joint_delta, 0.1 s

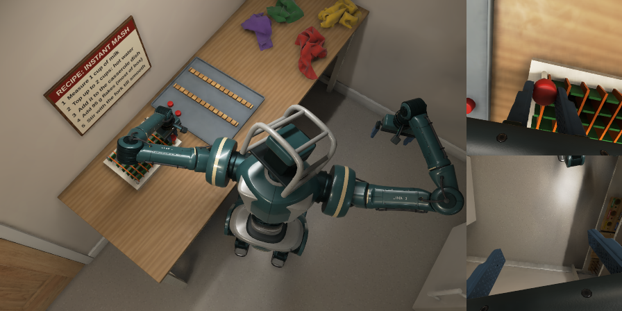R joints 7 115 17 117 124 -98 32, 313 -365 1161, 0 0 -100, 0 100 0, 110. L joints 43 116 -75 118 -86 56 -109, 222 523 889, -1 1 -100, -92 38 1, 28. Torso joints 401. Base. Camera -414 -3 2379, 38 14 -91, 27 -96 -3

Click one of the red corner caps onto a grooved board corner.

R499500500500500500500500 L497494497499495496506472 B500500500
